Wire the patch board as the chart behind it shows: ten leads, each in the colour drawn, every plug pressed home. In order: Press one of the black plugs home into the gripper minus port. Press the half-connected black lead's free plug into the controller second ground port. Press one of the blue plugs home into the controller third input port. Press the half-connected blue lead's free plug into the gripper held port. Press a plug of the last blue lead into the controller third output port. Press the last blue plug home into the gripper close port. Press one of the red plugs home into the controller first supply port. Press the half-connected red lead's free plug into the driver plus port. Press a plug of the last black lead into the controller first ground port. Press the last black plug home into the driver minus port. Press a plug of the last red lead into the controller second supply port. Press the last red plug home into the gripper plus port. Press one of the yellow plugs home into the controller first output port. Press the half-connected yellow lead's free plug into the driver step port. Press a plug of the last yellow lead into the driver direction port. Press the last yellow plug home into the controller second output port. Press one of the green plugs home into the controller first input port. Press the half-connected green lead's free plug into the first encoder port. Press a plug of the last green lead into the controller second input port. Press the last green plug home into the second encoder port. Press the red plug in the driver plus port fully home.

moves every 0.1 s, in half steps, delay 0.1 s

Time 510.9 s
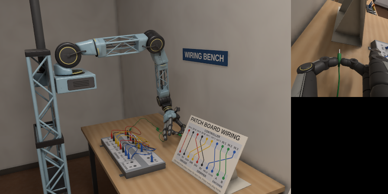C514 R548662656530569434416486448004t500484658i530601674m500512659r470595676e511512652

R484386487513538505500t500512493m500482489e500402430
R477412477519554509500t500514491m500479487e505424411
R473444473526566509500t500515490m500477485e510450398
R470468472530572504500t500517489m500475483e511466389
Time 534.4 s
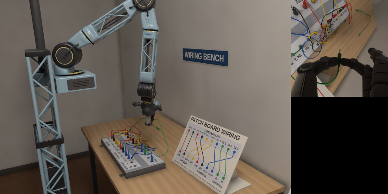C514 R503632636507581558523442578004t500485659i530595676m500512660r470595677e502461609

R471500454499452477500
R471502454495452478500
R472502455492452477500
R475502457491452474500
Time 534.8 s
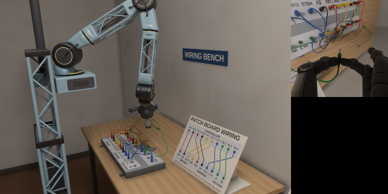C514 R497632627502582557488443581004t500485659i530595676m500512660r470595677e502462606

R475502458490452472500
R475504457491452469500
R473504457494452466500e502504488
R474506459497454464500
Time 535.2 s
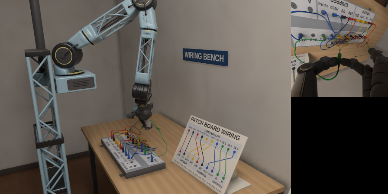C514 R491633617502585552444458571004t500485659i530595676m500512660r470595677e502462603

R472506460499456463500
R472508460504456463500e514530472
R471508458509452461500e517542460
R466512458514448461500
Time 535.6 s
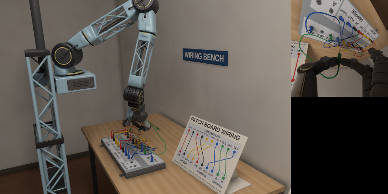C514 R485634608507583556415476546004t500485659i530595676m500512660r470595677e504468596

R463516455518446462500
R458528453522446464500
R457554456522450475500
R462576462520458487500
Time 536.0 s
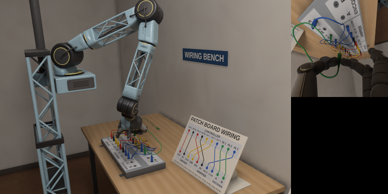C514 R477639600504574567401495512004t500485659i530595676m500512660r470595677e507478583

R474592474515470494500
R483596486507482497500
R489584494502492499500
R493564499499498498500
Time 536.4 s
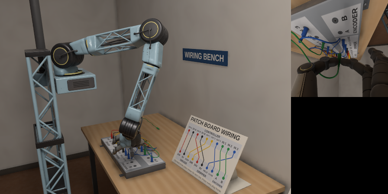C514 R472658596493567574400499492004t500485659i530595676m500512660r470595677e511502572

R496542500
R500524500
R500510500498500501500i500499500m500476484
Rt500513491i500498501m500481488r500498501
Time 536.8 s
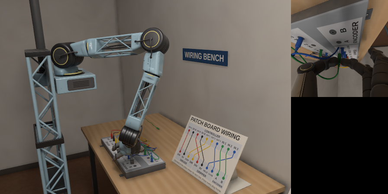C514 R472666595494568573400500491004t500485659i530595676m500512660r470595677e512513570

R500500500t500510494i500496502m500486492r500496501
Rt500508494i500498501m500488493r500497501
Rr500499500
Rt500508495i500502499r500502499
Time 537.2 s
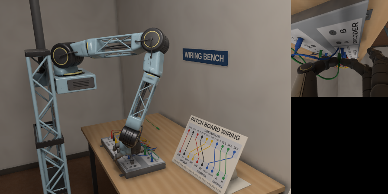C514 R472666595493568573400499491004t500485658i530592677m500512660r470591678e512513570

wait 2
R500500500
R501502497499500498500
R502506495498500496500
R503508492498500496500
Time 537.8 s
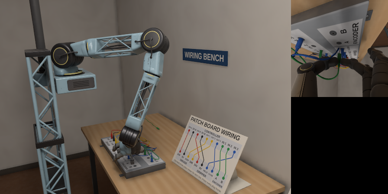C514 R472666595494568573400500491004t500485658i530593677m500512660r470593677e512513570

R504508494498500496500
R502508495
R501508497497500499500
R501510497
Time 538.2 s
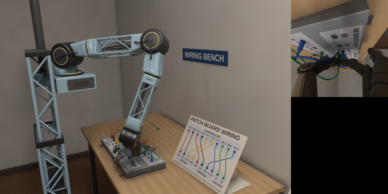C514 R472668594495569572400502491004t500485658i530593677m500512660r470593677e511514569

R500510500
R500510500
R500510500
R500510500
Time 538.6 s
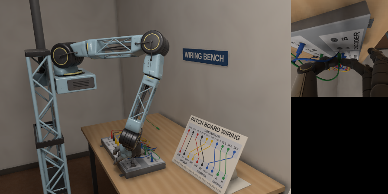C514 R472670594495570572400502491004t500485658i530593677m500512660r470593677e512516569

R500508500
hold
R500502500
hold
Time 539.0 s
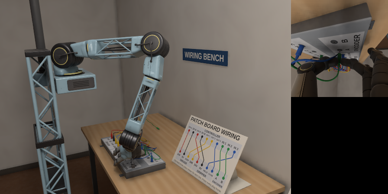C514 R473672594495570572400502491004t500485658i530594676m500512660r470594677e512517569

Rt500509495i500501500r500501500
R500502500t500512493i500502499m500483490r500502499
R500504500t500515491m500479487
R498508501t500517489m500476484
R498510501t500518488m500473482
R500510500i500501500m500474482r500501500
Rt500511492i500510495m500483488r500510495
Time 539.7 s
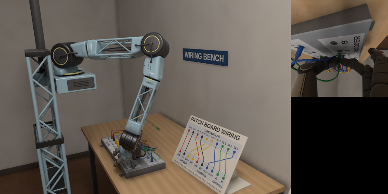C514 R472673594495570572400502491004t500485659i530595676m500513660r470595676e512518568

Rt500501497i500517491m500497496r500517491
R499500503t500495500i500522487m500505500r500522487
Rt500494500i500519487m500507500r500519487
R498500505t500494500i500513489r500512490
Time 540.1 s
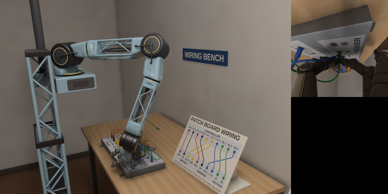C514 R472673594495570572400502491007t500483658i530615665m500514659r470616665e512519568

R499502507t500497500i500507494m500503501
R498502510r500505496
R499502507t500505500m500498500
R498502505t500506500m500495500
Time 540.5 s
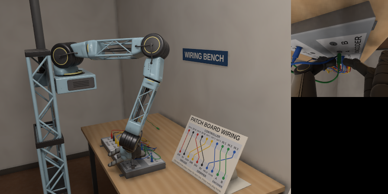C514 R472674595495570572400502491016t500479658i530623659m500519660r470619662e512519569

Rm500495500
R500502500t500499500m500495500
R500504500t500500499m500498499
R498506501t500507496i500498502m500487493r500499500
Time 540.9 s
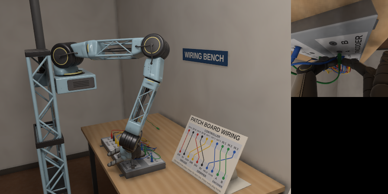C514 R472674596495570572400502491009t500483658i530625657m500515661r470623659e512519569

R500508500t500515492i500494505m500478486r500496503
R500510500t500518489i500490508m500473481r500493506
R500514500t500517490m500474482r500494505
R500518500i500492506r500495504
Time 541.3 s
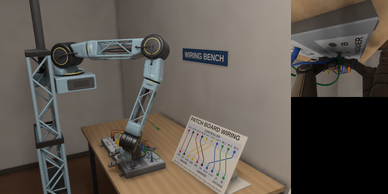C514 R472675596495570572400502491005t500484656i530619662m500513659r470615665e512520569

R500520500i500492505r500495503
R498520501i500492505r500496503
R498516501i500492505
R498518501i500492505r500501499
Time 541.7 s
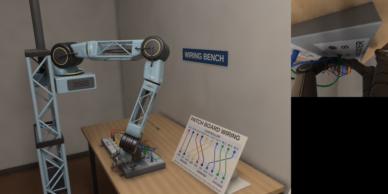C514 R472677596495570572400502491005t500484656i530609669m500513659r470607671e512522569

R498520501t500517491i500492505
hold
hold
R497510499i500498501r500504498
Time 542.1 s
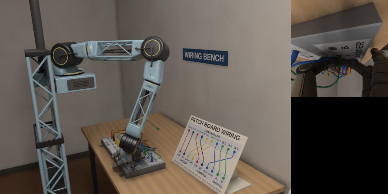C514 R472677596495570571400502491005t500484656i530600674m500513658r470603673e512522569

R497506499t500514493i500503498m500477486r500504498
R498504501t500506497i500513492m500490494r500512492
R499500498t500498501i500516490m500502500r500516488
R500486489t500495502i500516489m500506502r500513490
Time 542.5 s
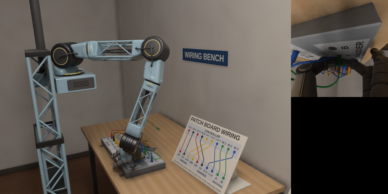C514 R472677596495570571400502491006t500484656i530606671m500513659r470610669e512522569

R503468477500500500500i500514489m500506502
R508438464489500500500t500496501i500511491m500505501r500506494
R516416456479500502500t500499500m500501500
R524400465475500507500
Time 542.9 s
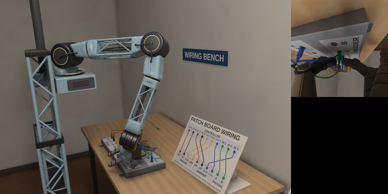C514 R473668590495574568400501491016t500479658i530623658m500519660r470622660e512508572

R531392476476498510500
R538390492481498512500
R548394516486500519500
R554412549487502521500
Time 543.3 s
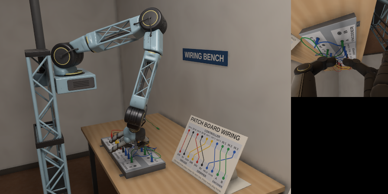C514 R479648585490582556401494491016t500479658i530625657m500519660r470624657e510487586

R550446581483502512500
R542472602477502503500e472432621
R531484606474500496500
R522488602473500492500
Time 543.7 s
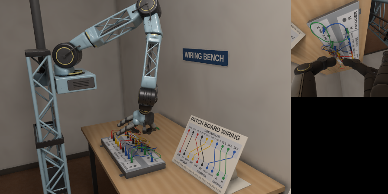C514 R489635599484587546401484495016t500479658i530625657m500519660r470624657e506469612

R513490601472500490500
R511490600472500490500
R506494593474500490500
R501496587475500487500
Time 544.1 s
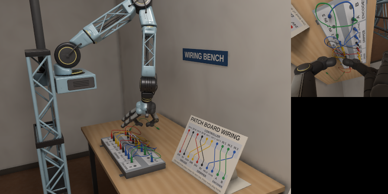C514 R493633622490596526400490498016t500479658i530625657m500519660r470624657e494456642

R496496582475498487500
R494496581475498487500
R492496582476498489500
R492496578477498488500
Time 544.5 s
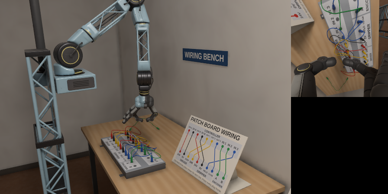C514 R493633637498599510400498499016t500479658i530625657m500519660r470624657e485453658

R490498563482500488500
R487498549484500487500
R486498543486500489500
R484500544488500488500
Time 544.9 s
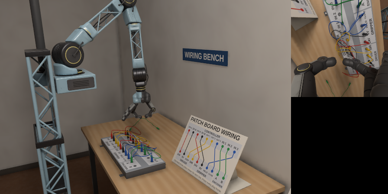C514 R491632651505600496400505498016t500479658i530625657m500519660r470624657e470452678

R486500543488500488500
R486498543486498489500
R484500544486498489500
R483500542486500489500
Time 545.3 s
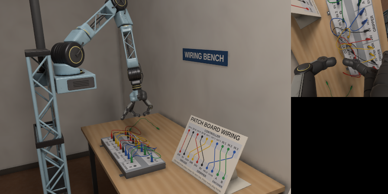C514 R488632660513598487401513497016t500479658i530625657m500519660r470624657e454455695

R482500545486500489500
R480500550487500486500
R476500554487502484500
R469500559486502482500
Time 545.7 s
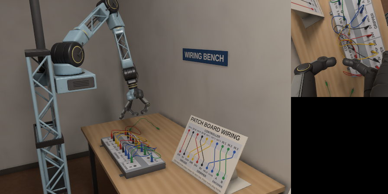C514 R484632671523595477403522496016t500479658i530625657m500519660r470624657e433459709

R469500559485502480500e407522542
R471502563486504482500e427520532
R469502579483508486500
R466504598480514489500
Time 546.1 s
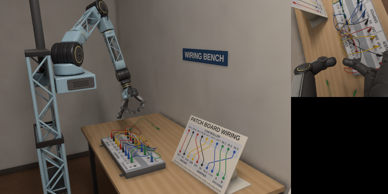C514 R478632684533588466406534495016t500479658i530625657m500519660r470624657e419462716

R467504606482518499500
R468506603485522511500
R475506598487522521500e590526487
R479508598488522527500e593540488
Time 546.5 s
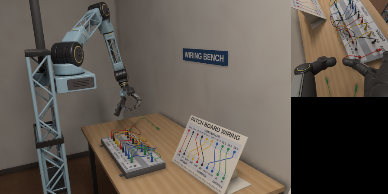C514 R471632705526583451405532504016t500479658i530625657m500519660r470624657e430466715

R483510601486520534500e598556490
R486512604486516539500e594576496
R489514601487514541500e582592504
R489516596488512538500
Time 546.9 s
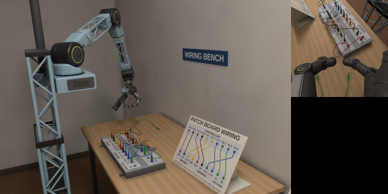C514 R467633724504582442402513512016t500479658i530625657m500519660r470624657e444476714

R493524588488508533500e539614520
R496534576487506525500e505620533
R495542570486504519500e487628536
R496560556490502513500e483630531
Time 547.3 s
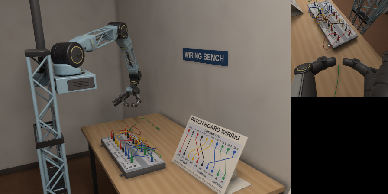C514 R464637743481574435402491518016t500479658i530625657m500519660r470624657e452498718

R497586534494502507500
R500592515496500502500
R502582506498500501500
R501560502
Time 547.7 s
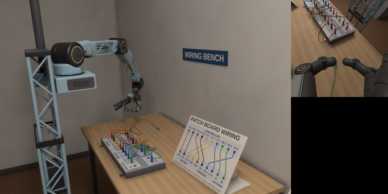C514 R463652752476568431403486521016t500479658i530625657m500519660r470624657e449525723

R502538499
R502520499
hold
hold
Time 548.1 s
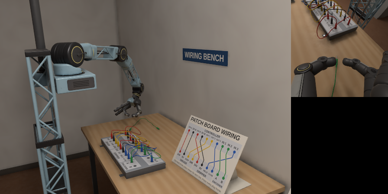C514 R463661752475568431403486521016t500479658i530625657m500519660r470624657e448535723

hold
hold
hold
R502500499
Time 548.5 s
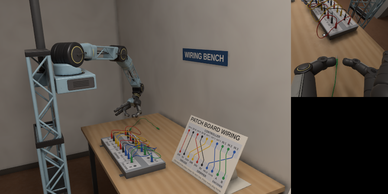C514 R463662752475568431403486521016t500479658i530625657m500519660r470624657e449535723

R502510499e498512501
R500526500e498528501
R500542500e498544501
R500550500e498552501
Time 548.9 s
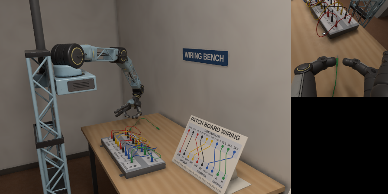C514 R463667752476568431403486521016t500479658i530625657m500519660r470624657e448540723

R500544500e500546500
R499540498e502542499
R499530498e501532502
R499528498e501528502
